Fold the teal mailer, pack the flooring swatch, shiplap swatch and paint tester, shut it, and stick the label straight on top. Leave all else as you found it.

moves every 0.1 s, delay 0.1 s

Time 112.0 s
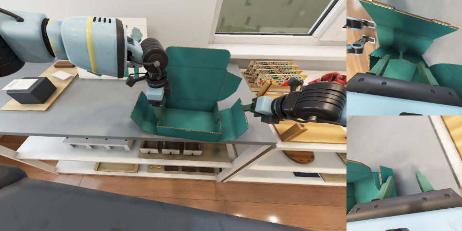C551 R572592328486581557596526487060e635529246 L490596331501600500513499599076e421519303 E509552

R457482507
R459488507
R465496506e478493526
R472505504500500497500e479496524
R477511503500500494500e477497524
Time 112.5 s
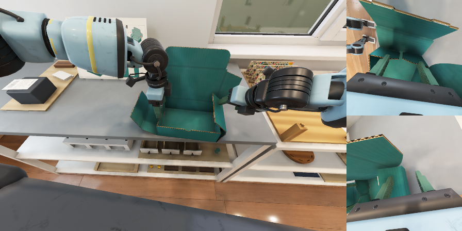C551 R553588331487581557596524487060e623525261 L490597331501600500513500599076e421520303 E509552

R484516502499500493500
R491517502499500492490 L499508498499501501494
R495519501498500491500
R496521501498500491484
R497523501498500491500
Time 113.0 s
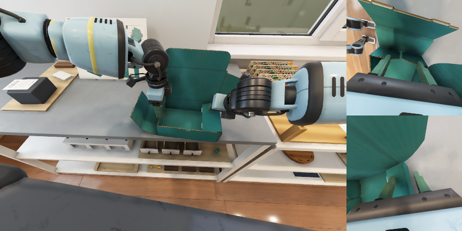C551 R547596332500583555599509487040e613526271 L491597331501600501514499599070e422519303 E509552

R498523501498500491492 L499507498499501501504
R498521500499500494500
R499518500500500498484 L498508497
R503512500
R504510500499500500490
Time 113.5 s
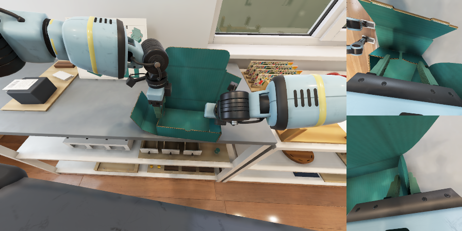C551 R546605332507583555599501486018e608530275 L490596332501600501514499599074e421519303 E509552

R505508499499500499491
R505508499
R504508499
R503509500498500500497
R503510500
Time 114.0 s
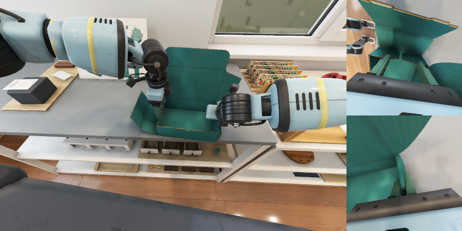C551 R548605332507583555599501487009e610530274 L491596332501600501514499599074e422519303 E509552

R503511500
R503513500
R503515500
R503519499
R503523499
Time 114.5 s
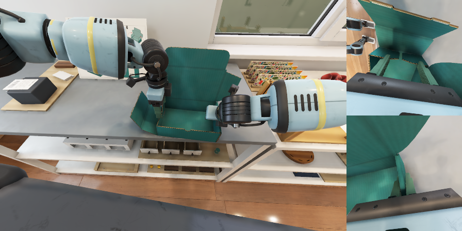C551 R548607332507583555599500487009e609531275 L490596332501600501514499599074e422520303 E509552

R503523499
R503523499
R503523499
hold
hold
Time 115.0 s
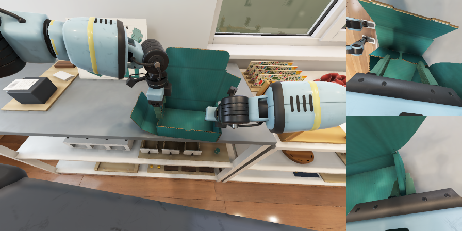C551 R548609332507584553599500487009e609532275 L490596332501600501514499599074e422520303 E509552

R501510500e497502502 L498493495500505501481
R499502500 L497477491502511501465
R499500500 L496466493505514500500
L494467493506516500487
L492477496506518501500
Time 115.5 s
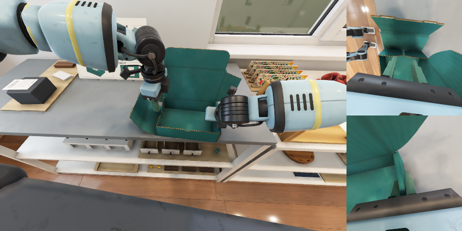C551 R547609331507585553599500487009e608531275 L488585328501600506533494594037e416513299 E509552

L492487499506518502500
L492493501506517503500
L492493501506517503496e491493494
L492493501506518502500e489493493
L491493501506518502500
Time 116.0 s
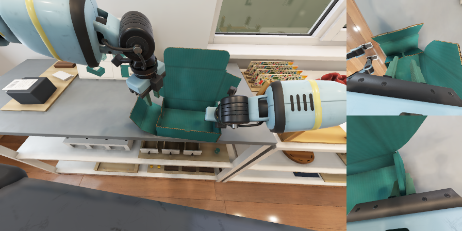C551 R547609331507585553599500487009e609531275 L484579328501598518563486576033e411509296 E509552

L491493501506517502500
L492494501507517502500
L490497504508517503500
L489500508508516504497
L488502510508516504500
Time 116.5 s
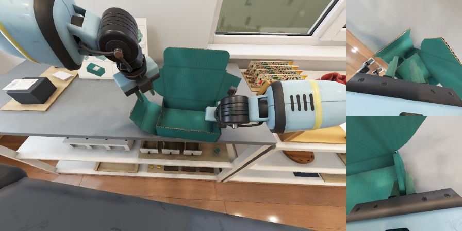C551 R547609331507584553599500487009e609531275 L479577329504595530585481549030e403509293 E509552

L488502510508516504500
L488502509508516504500
L489501510509516504500e487502493
L489502510509516504500e485502492
L489502510509516504500e484505492
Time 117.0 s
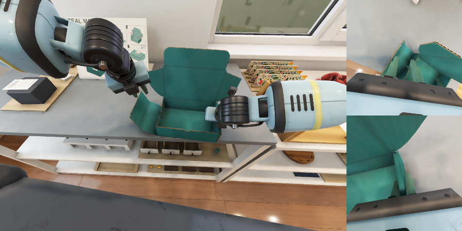C551 R547609331507584553599500487009e609531275 L472577335509590543597482518030e395512289 E509552

L488502509508516504500e483507491
L487502509508515503500e483508490
L483505509507513501500e477510486
L477510508505510498506
L475521506503506495500
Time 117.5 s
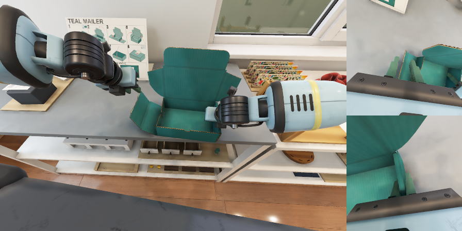C551 R547609331507584553599500487009e609531275 L464580340519584552598484489030e383517282 E509552

L476533504500502493513
L485538502499500493500
L494536501499500495500
L499522500500500498500
hold
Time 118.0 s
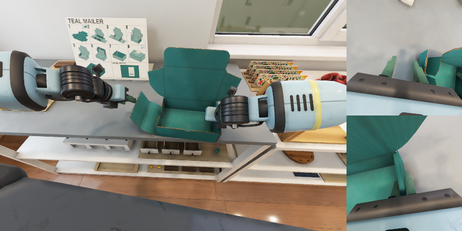C551 R547609331507585553599500487009e609531275 L457597341528581551596475487043e376529278 E509552

hold
hold
L520494498500500500517e512493512
L541487495e528486525
L549482494e533482527
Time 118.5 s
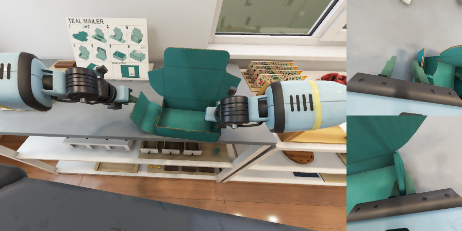C551 R547609331507584553599500487009e609531275 L466594340528581551596475487059e382526283 E509552

L548481494
L542487494
L534496495
L528505496500500502500
L523511498500500505500
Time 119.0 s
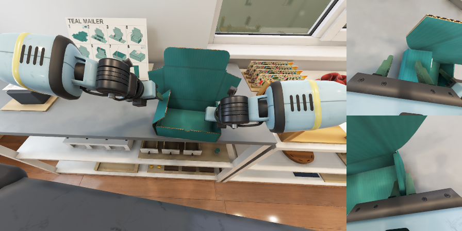C551 R547609331507584553599500487009e609531275 L486589337526582551596476488060e399521295 E509552

L516515499501500507500
L509517499501500509491e525498511
L505519499501500509500e526500510
L504521499501500509488
R500500501502499499500 L503523499501500509500
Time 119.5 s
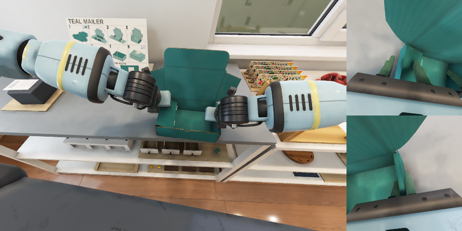C551 R547610331507585553599500487009e608532275 L492598337514583554599491488041e413522301 E509552

L502525499500500509491
L499529500499500507500
R500500501 L500523501499500503484
L497511501
L497507500500501500490
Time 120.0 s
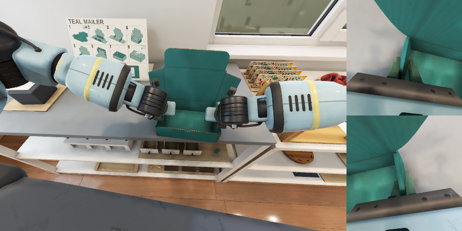C551 R548609331507585553599500487009e609531275 L492607337507584554599500488019e420527304 E509552

L496507500500500500491
L495506500
L496507500499500500496
L497508500
L498509500
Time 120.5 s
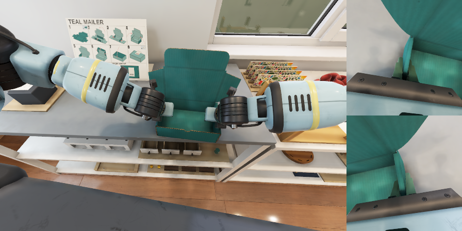C551 R548610331507585553599500487009e608531275 L491608337507583555599500487010e418527304 E509552

L498510500
L498512500
L498513500
L498516500
L498520499
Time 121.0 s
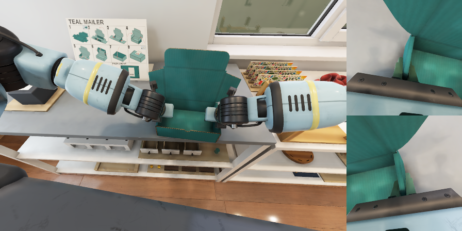C551 R548609332507585553599500487009e608531275 L491610337507583555599500487009e418528304 E509552

L498522499
L498522500
L497520500
hold
L498519501
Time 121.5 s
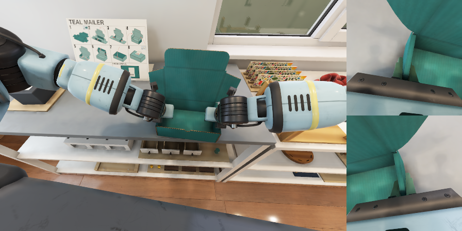C551 R548610332507585553599500487009e608532276 L491611337507585553599500487010e419529305 E509552

hold
L498518501
R499496501 L498510501e502504501
R499492501 L498502501e500498500
R499490501e501496499 L498493502e499494499
R499489501 L498486502
